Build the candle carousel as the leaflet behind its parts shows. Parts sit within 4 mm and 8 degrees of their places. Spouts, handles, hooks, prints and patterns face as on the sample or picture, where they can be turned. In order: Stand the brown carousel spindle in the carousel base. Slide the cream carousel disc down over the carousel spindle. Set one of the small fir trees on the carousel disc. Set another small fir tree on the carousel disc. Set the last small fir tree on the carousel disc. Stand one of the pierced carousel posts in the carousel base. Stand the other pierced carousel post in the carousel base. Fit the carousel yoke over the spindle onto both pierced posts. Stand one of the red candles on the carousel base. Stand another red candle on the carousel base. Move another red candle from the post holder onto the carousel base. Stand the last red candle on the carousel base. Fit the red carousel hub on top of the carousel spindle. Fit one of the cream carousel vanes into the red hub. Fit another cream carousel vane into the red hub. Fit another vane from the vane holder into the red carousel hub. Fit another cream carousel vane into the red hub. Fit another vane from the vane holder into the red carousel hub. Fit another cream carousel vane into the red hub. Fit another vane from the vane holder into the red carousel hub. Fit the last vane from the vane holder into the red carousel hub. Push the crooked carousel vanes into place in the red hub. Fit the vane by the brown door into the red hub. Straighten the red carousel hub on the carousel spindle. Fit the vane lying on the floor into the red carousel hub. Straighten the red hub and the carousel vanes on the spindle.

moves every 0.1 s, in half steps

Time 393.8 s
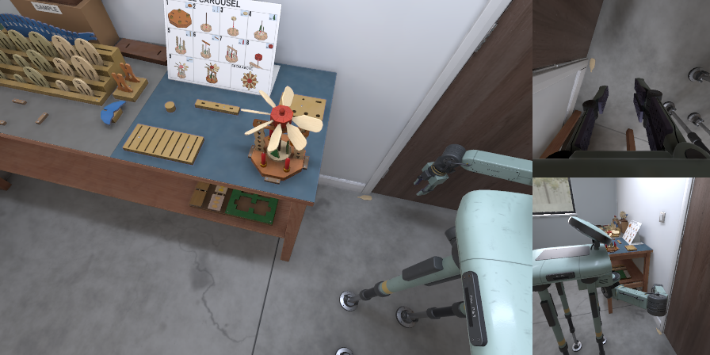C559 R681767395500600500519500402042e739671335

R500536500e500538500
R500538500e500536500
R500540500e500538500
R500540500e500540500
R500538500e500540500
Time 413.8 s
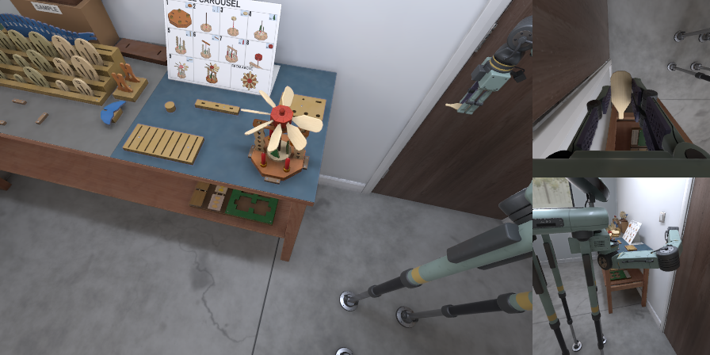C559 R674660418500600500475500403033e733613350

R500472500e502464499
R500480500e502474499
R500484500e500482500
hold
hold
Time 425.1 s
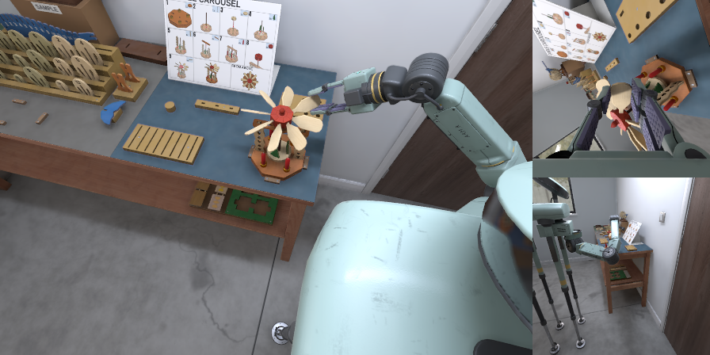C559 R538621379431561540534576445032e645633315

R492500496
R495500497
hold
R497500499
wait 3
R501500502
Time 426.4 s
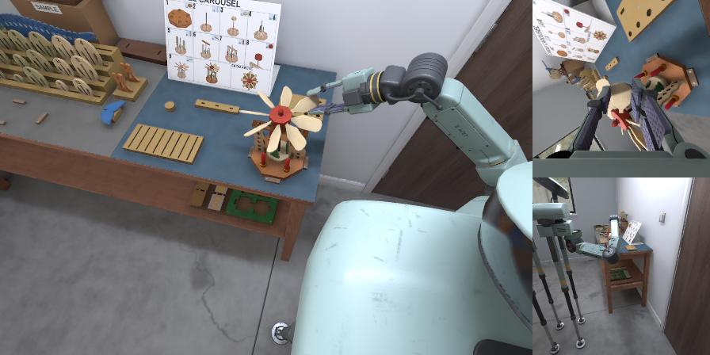C559 R537621379431561540534576445032e645632316

hold
hold
hold
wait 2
R495500497
R490498495499500498500
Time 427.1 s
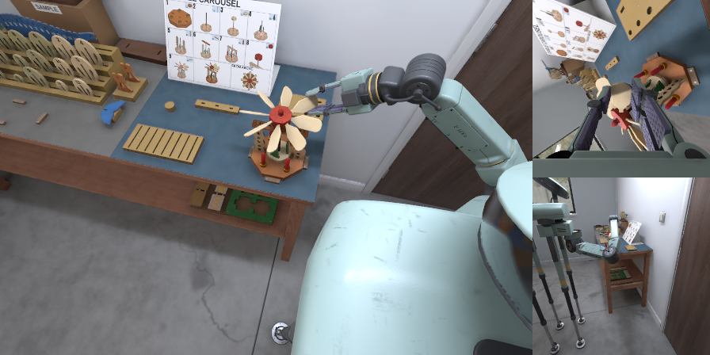C559 R536621378431561540535576445032e645632316

R487498494499498496500
R489498493
R492500496
hold
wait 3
R499500498
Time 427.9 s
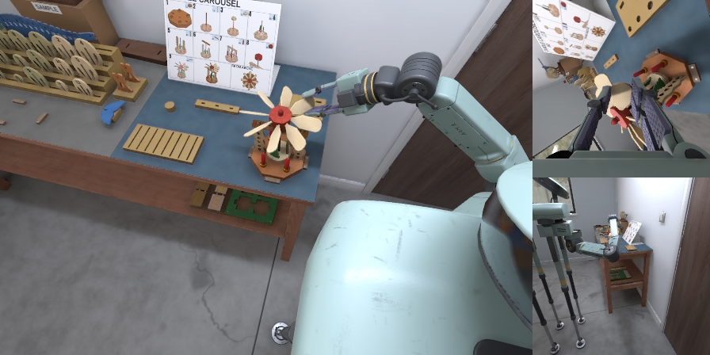C559 R534621377432562539536575444032e644630317

R499500498502500499510
R499500498502500499508
hold
hold
hold
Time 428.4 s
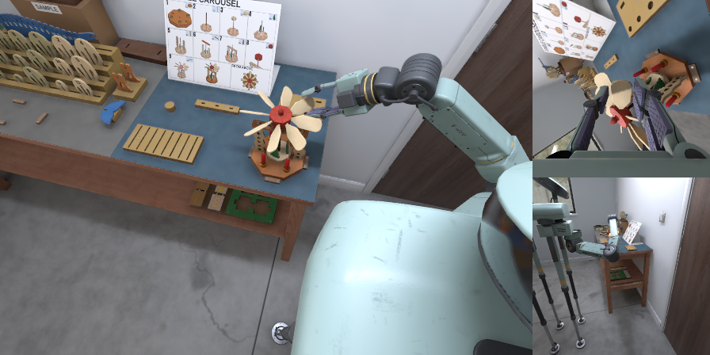C559 R534621377432562540536575445041e644630317

hold
R511494501
R523486499
R528468497497500499500
R524454496496498495500
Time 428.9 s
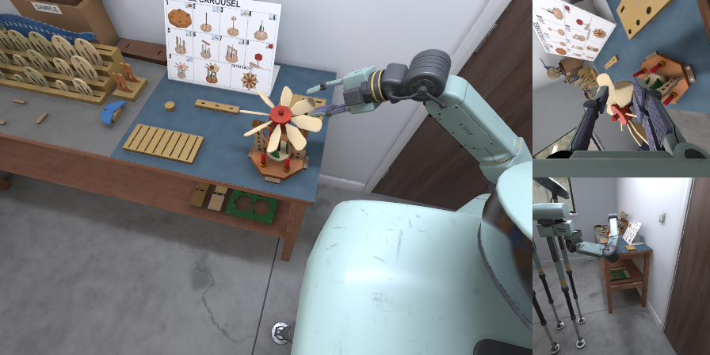C559 R538617377432562540537575445041e645629316

R497442497493490485500
R467442494488482476483e454408561
R439452494486478471500
R429470494486478471500
R425490495488478470500
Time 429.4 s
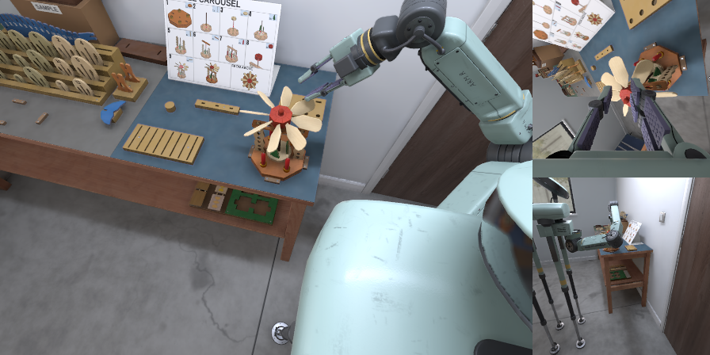C559 R528605375442578523559560445026e633606329

R425502495490480470500
R423508495490480468500
R425508497492480469500
R423508497494478468500e389448546
R423508495496478468500e381454542
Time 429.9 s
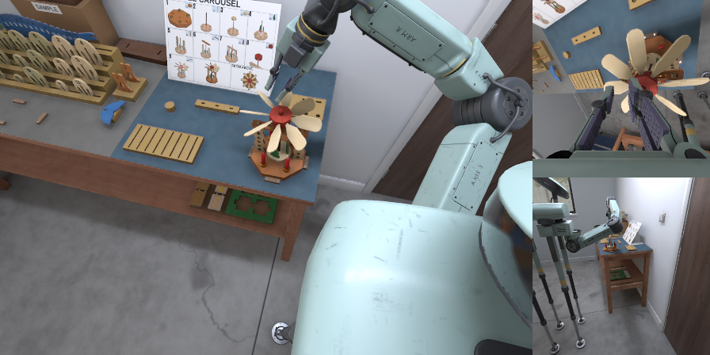C559 R509606374464593506582535455024e607589343

R423508497496480468500e376460534
R425508497498480467500
R423508497498478467500
R423510497500480468500
R428522498501484477500
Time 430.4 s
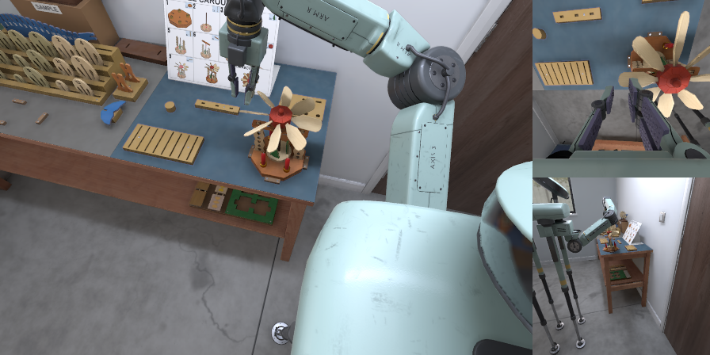C559 R488608374493600499596506472024e573580349

R437536499502490487500
R458538501503496495500
R482530502502500499500
R496518499
R498510501
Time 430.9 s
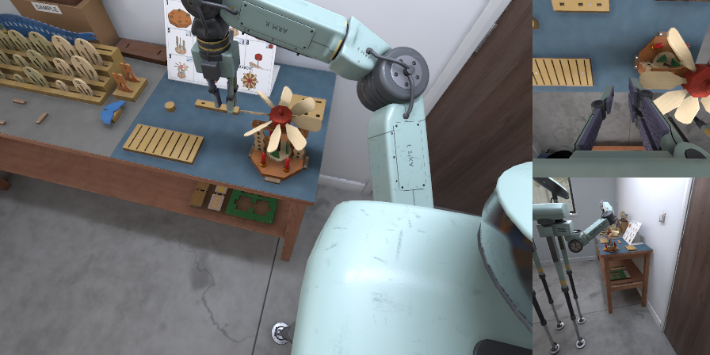C559 R479616373500600500597500476024e562582350

hold
hold
hold
R502506499
R502514499
R502524499
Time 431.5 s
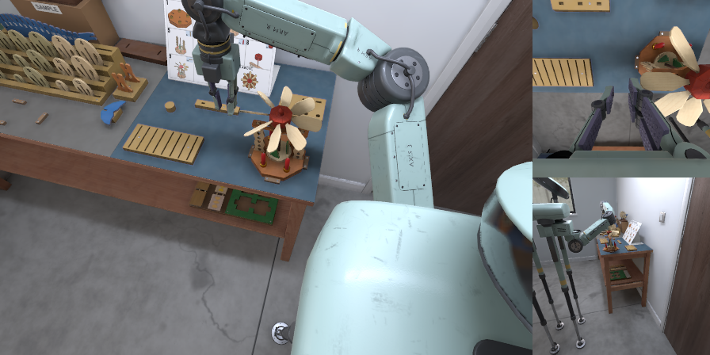C559 R479618373500600500597500476024e563583351

R504528499
R508524498
R508514498
R508504498
R506498498
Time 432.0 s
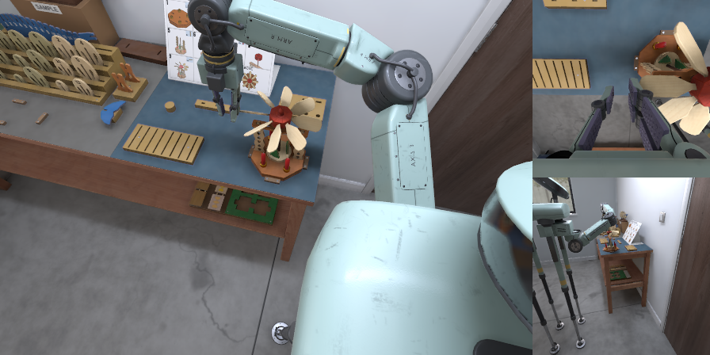C559 R481623373500600500597500476024e565585352

R504496499
R502496499
R504496499
hold
hold
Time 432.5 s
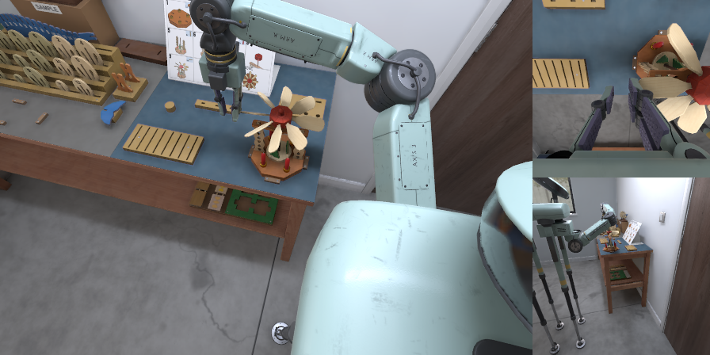C559 R482622373500600500597500476024e566584352

hold
hold
hold
R496500501
R492496502
R490480501
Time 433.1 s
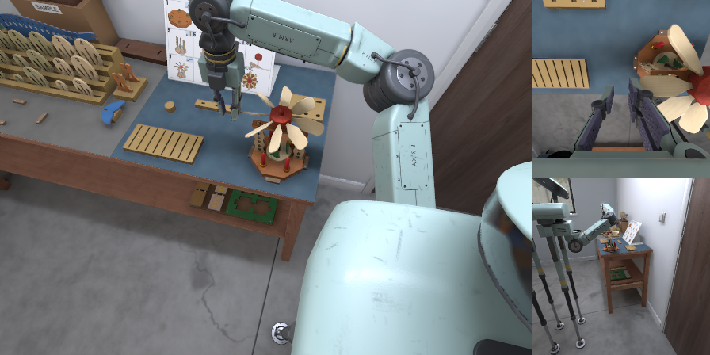C559 R481621373500600500597500476024e565584352

R496460501
R516444497
R542442493
R570456490500498500500
R591476488500496500500e581492491
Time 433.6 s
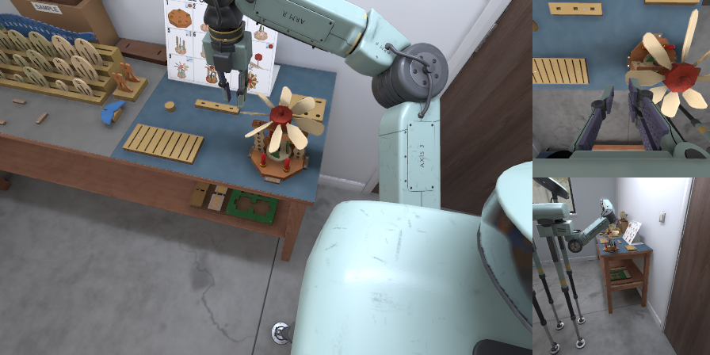C559 R488609372500600500597500476024e570579348

R598486485499496498500e591502490
R596488486499496498500e588504486
R586494487
R572500489
R544510492
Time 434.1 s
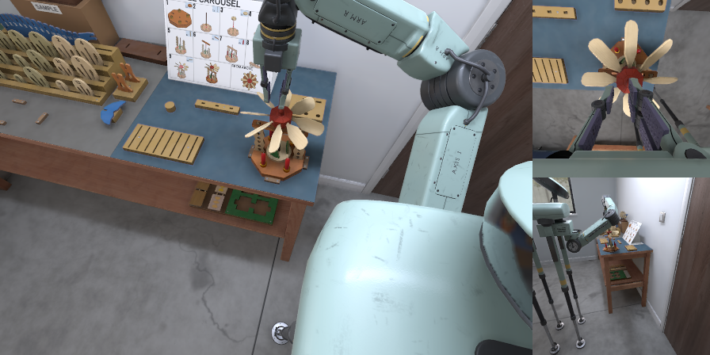C559 R511607368500600500598500479024e592580345

R520518496
R506516498
R503508501
hold
hold
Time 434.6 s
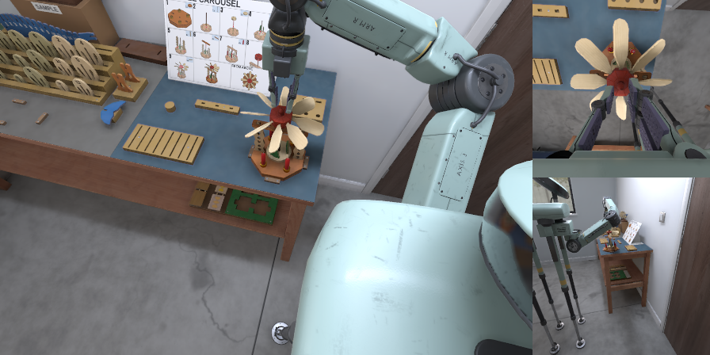C559 R514609368500600500598500479024e595581344

hold
R508492498
R519484494
R541486489
R564494484
R586502479
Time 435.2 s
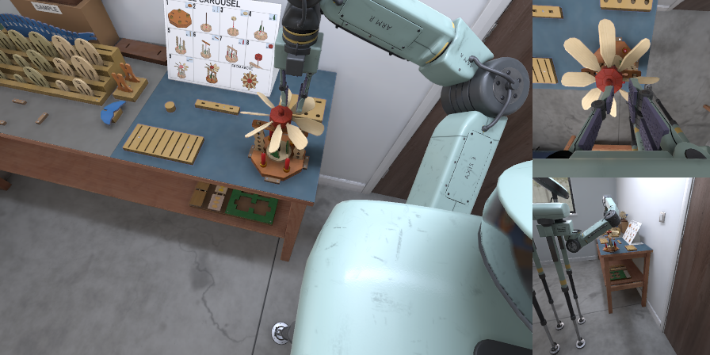C559 R522607366500600500598500479024e602581341

R597506475e584528467
R599510474
R593518476
R574534481e568516451
R544550488e552510458
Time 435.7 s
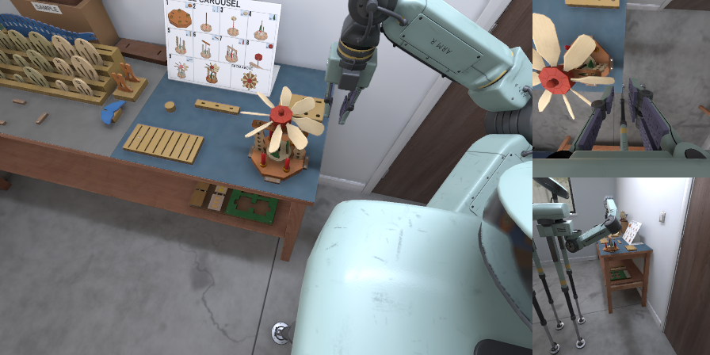C559 R545612360500600500598500479024e623588330

R519544494e527508479
R506532498
R501516502
R500508500
hold
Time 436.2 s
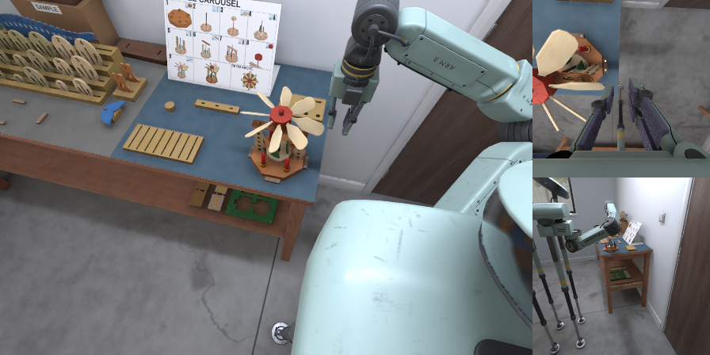C559 R548619359500600500598500479024e626590328

R500502500
hold
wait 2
R500506500
R500514500
R498524501
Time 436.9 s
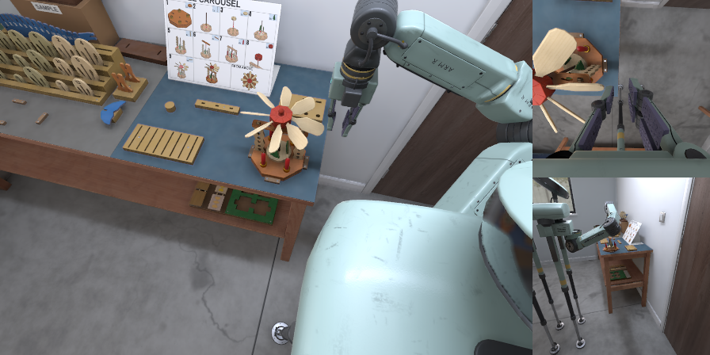C559 R548621359500600500598500479024e627590328

R498530501
R494526500
R492514501
R493500504
R496490508
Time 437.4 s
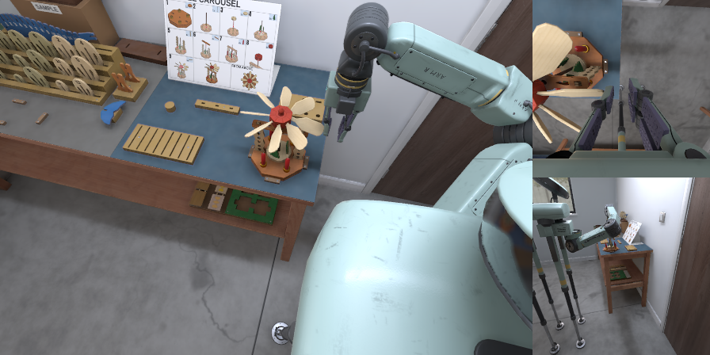C559 R546625359500600500598500479024e627592329

R496486508
R496486506
R496490506
R497490505
R497494505
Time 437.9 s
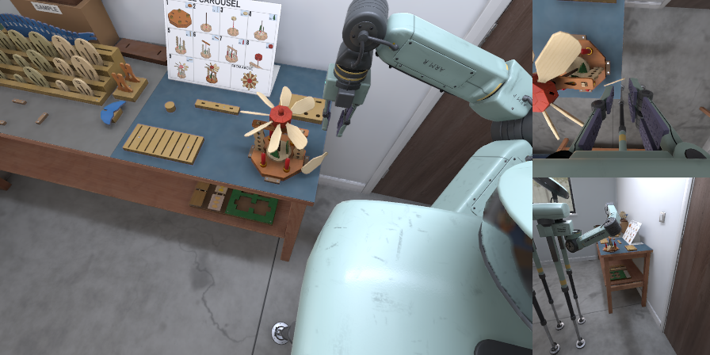C559 R546622361500600500598500479024e625590330

R497496503
hold
hold
hold
hold
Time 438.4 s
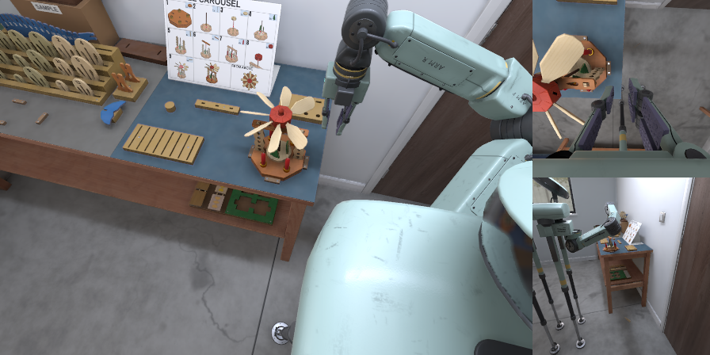C559 R545622361500600500598500479024e624590330

hold
hold
hold
hold
hold
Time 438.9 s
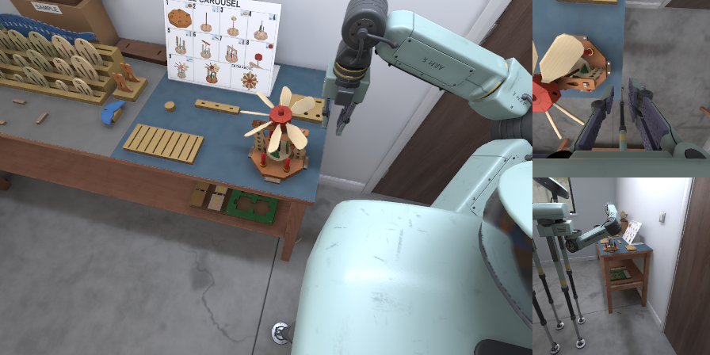C559 R545622361500600500598500479024e624590330

hold
hold
hold
hold
R497496497501498504490
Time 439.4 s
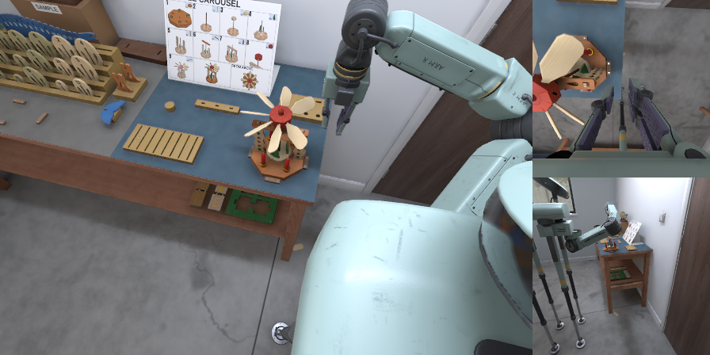C559 R545622361500600500598500479024e624590330

R494494494504494507500
R491492492506490511500
R492494494507486515500
R489492493509482520500
R489492491512478525500
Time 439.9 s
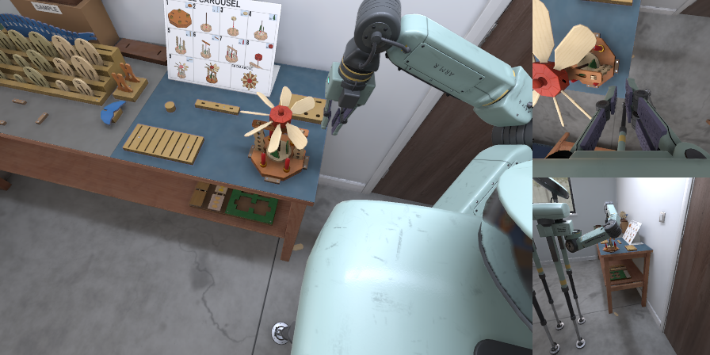C559 R543620360489599505599512489014e628595329

R489490491510478526500
R488490489509478527500
R486490490509478527500
R488490489507478527500e518566503
R489490491505476528500
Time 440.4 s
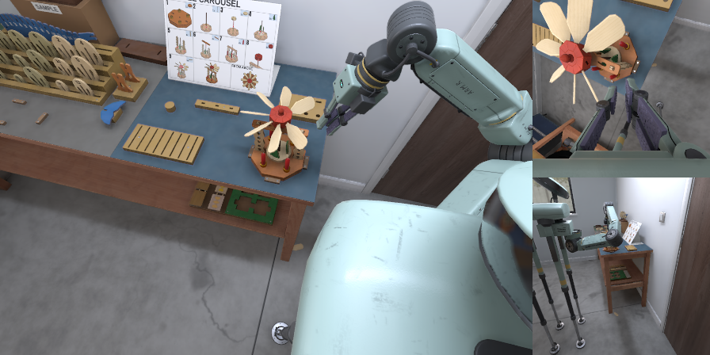C559 R540617357464593509593536511014e635609328

R486492490505476528500
R486490490505476528500
R488490489503478528500
R486492490500478527500
R484496490498478528500
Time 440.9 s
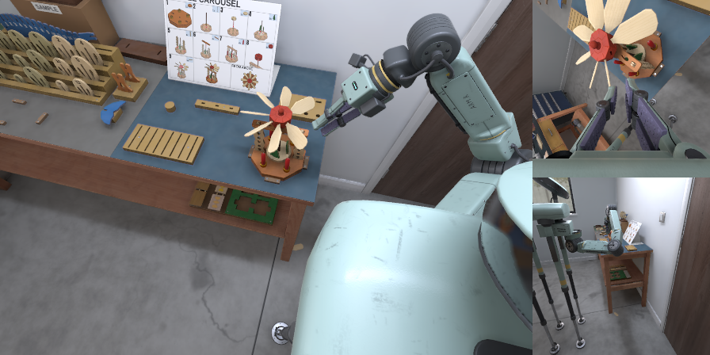C559 R536615354440580501577557530014e636626329

R482498491498480526500
R483502493499484521500
R482506497500490513500
R481510500
R487508500
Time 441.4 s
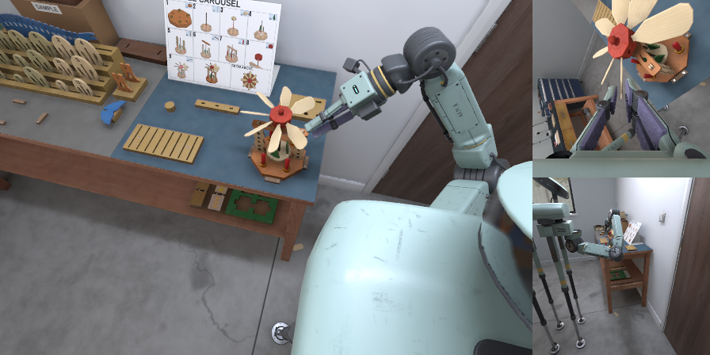C559 R532615353429570493563568539014e633637331

R494504500
hold
hold
R500500500
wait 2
R506490500499500498510
R509480503501498496500
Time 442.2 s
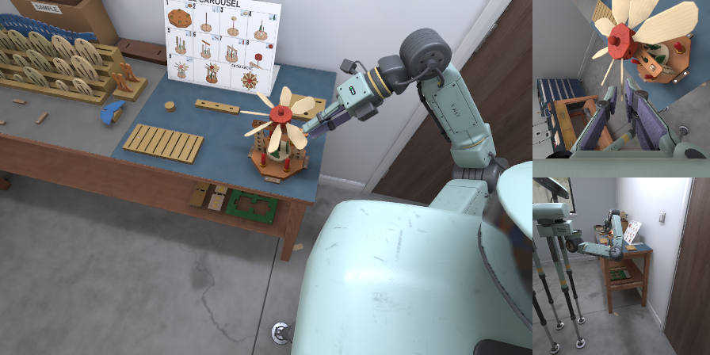C559 R531615353429570493563567538014e633636331

R502476508501496485500
R491478511503496476500
R478480516504494467500
R472482517505494465500
R467486521507494462500
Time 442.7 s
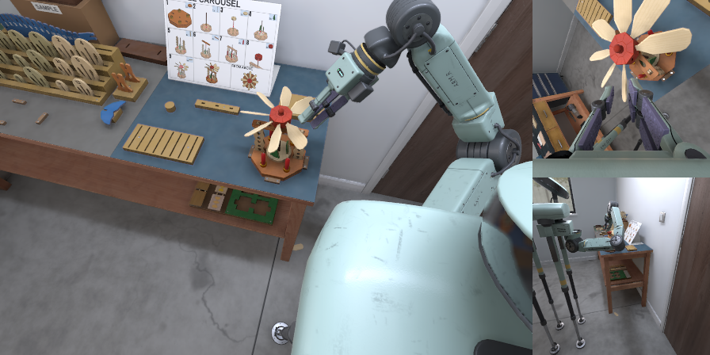C559 R528610356447584492574551543024e626616338

R468490523507494462500e445388518
R468492523507494462500e440392511
R468494525507494462500
R468496525507494464500
R469498527509494463500
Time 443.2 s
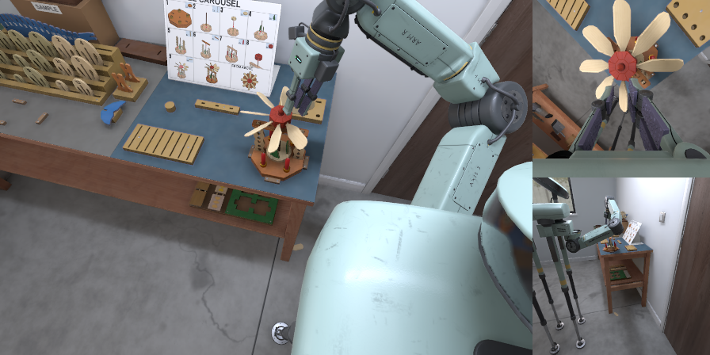C559 R520608363479598495584520550024e608592343

R471500526510494467500
R472502524508494472500
R480510517505496484500
R489516510502500493500
R496514506
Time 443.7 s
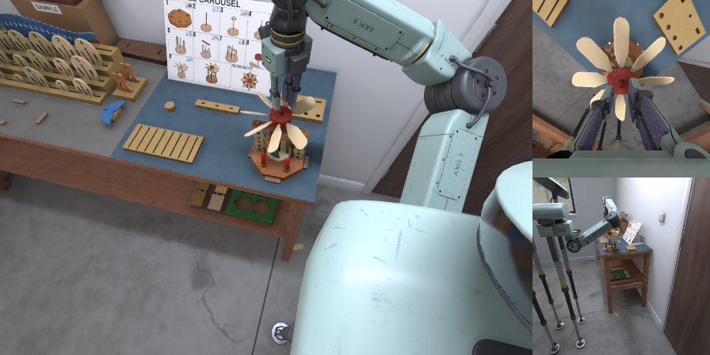C559 R514609368500600499584500554024e594583346

R496508501
hold
hold
hold
R500508500
R500516500
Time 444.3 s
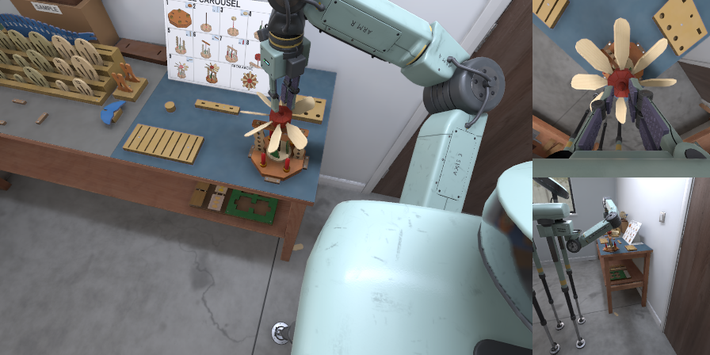C559 R513611368500600500585500553024e594584346

R501524502502498499500
R501528502
R500522500
R500514500
R500508500
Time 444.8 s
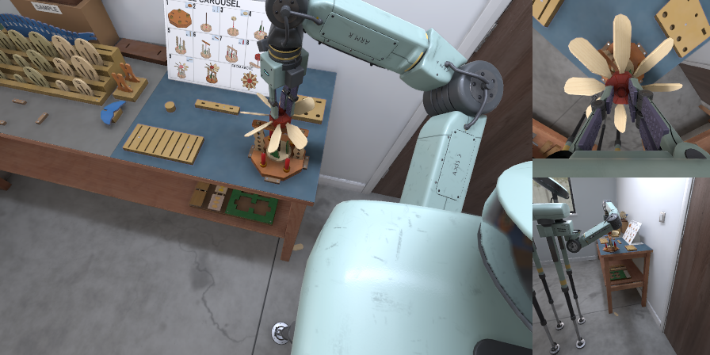C559 R513616368500600501584500554024e596586347

R500506500
R501506502
R501506504
R502506508498502501500
R503506510
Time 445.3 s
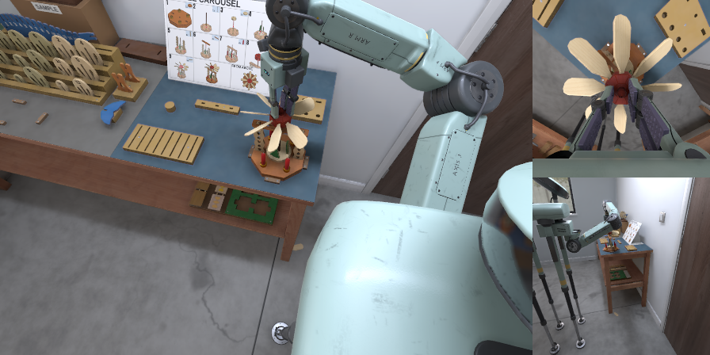C559 R514616369500600500584500554024e596587347

R503506510500502500500
R502506508
R502506506500502500500
hold
hold
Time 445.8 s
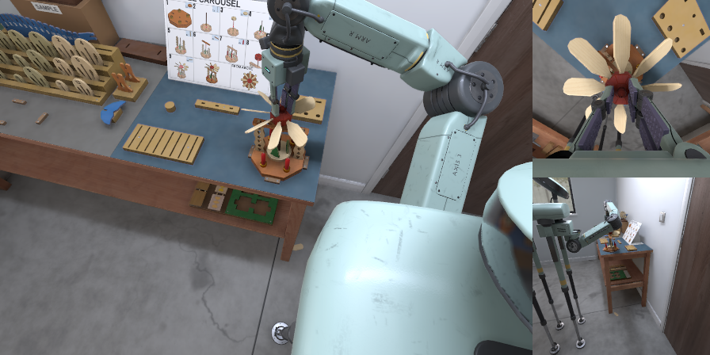C559 R514616370500600500585500553024e596587347

hold
R502506499
R501506497
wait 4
R500502500
R500500500
R500496500
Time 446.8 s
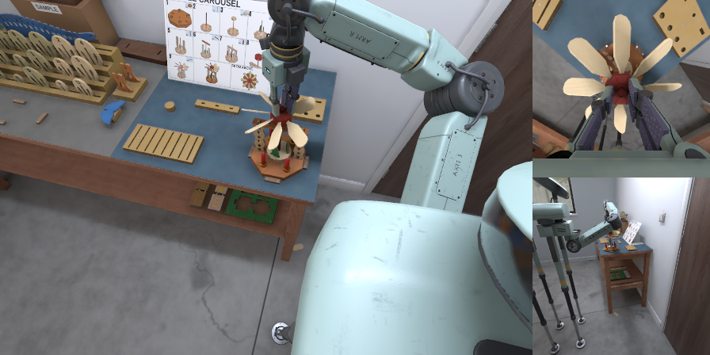C559 R514616370500600500585500552024e596587347

R500484500
R500470500
R504464501
R510466505
R526476508496504501500
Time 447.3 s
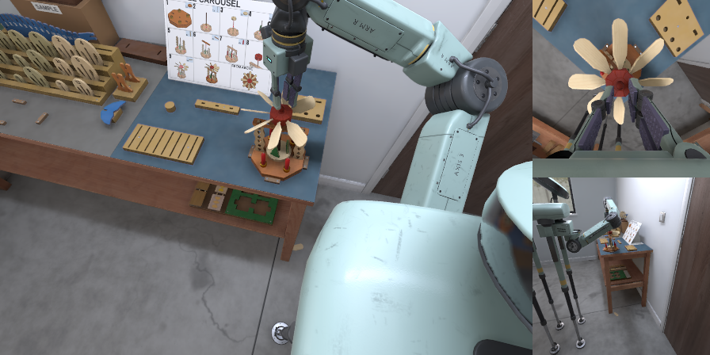C559 R515610370500600500585500553024e595584346

R540488512490508503500
R551504515480514504500
R551512515475520506500
R549514514469522508500
R549510514469522508476
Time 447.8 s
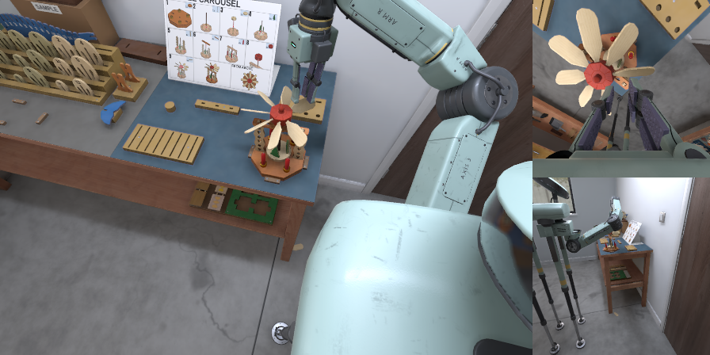C559 R527610374494598483591513539024e603588345

R550512513468522506500
R549514514468522504500e527512491
R550520511468524504500e529506486
R550528511469526502500e531510486
R548540506470526499500e531524492
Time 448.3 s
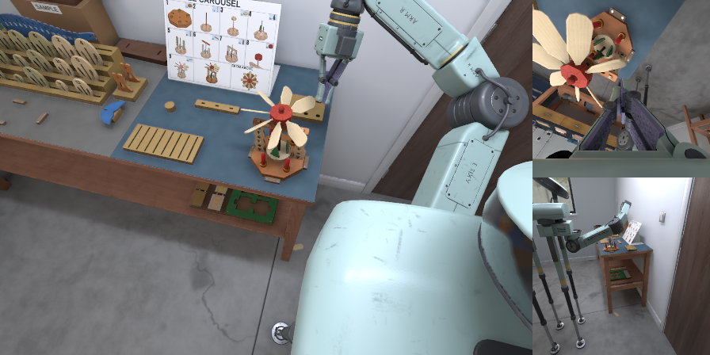C559 R540615377483589458596525513000e610593343

R541550504470526499500e532532494
R532558500472526498500e530540497
R523562499472526497500e526538496
R509566503471526495500e513524500
R494560513472524497500e498516507
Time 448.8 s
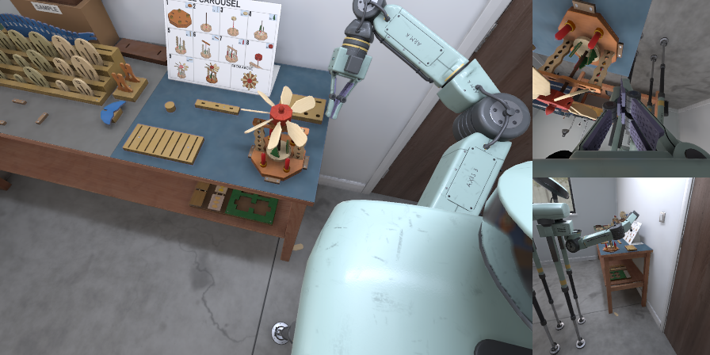C559 R548630377472576441596522483000e617601342

R477550520470524497500
R466540524468522500500
R460534526466520500500
R458526526465518503500
R457522524465518503500
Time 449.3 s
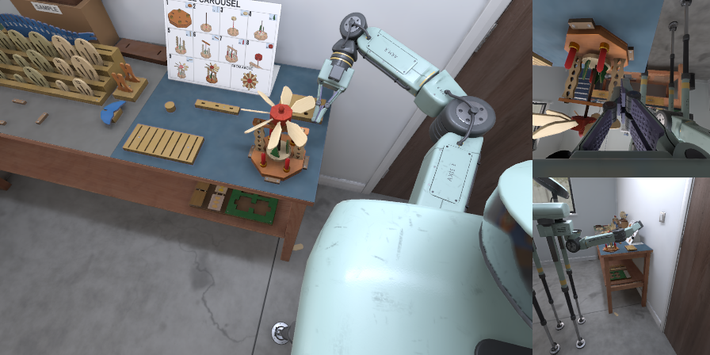C559 R539640383460556427591513460000e609611350

R457522524463518503500
R459522524464516505500
R457522522466516507500
R446526515474512504500
R438528503484508503500
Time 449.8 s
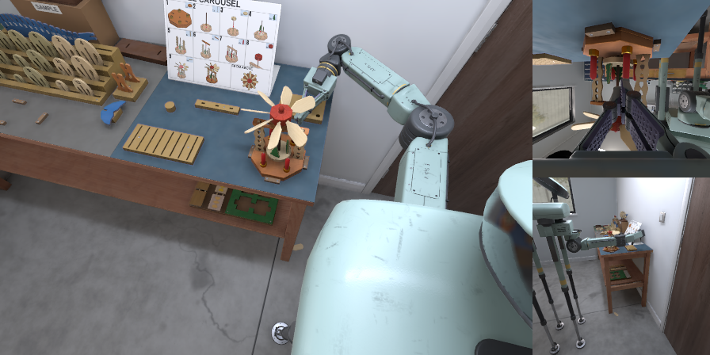C559 R528646389447531421584502445000e599624356

R449520491492504501500
R472508484498502501500
R489502487
R496502493
hold
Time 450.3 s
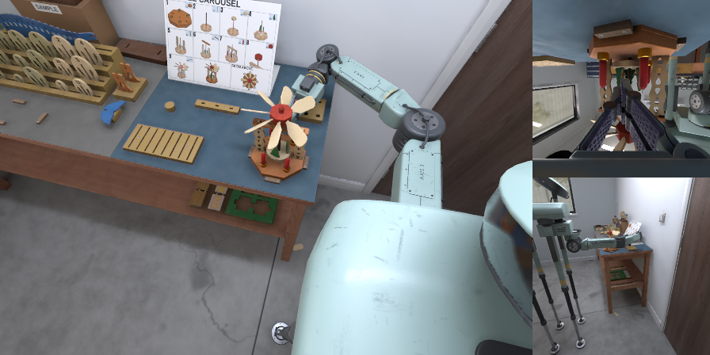C559 R520649386446528421583500444000e598626357

hold
hold
R496500493
R491500486
R486502477
R483502474499498498500
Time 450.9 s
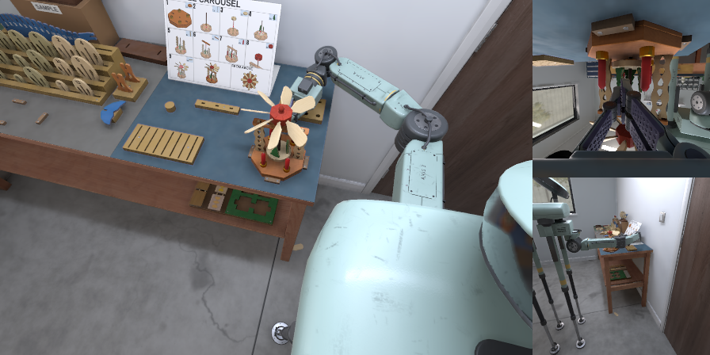C559 R518649384446528421583501444000e599626356

R484502476
R488502483
R493502490
R494500496500502500500
R494500500500504500500
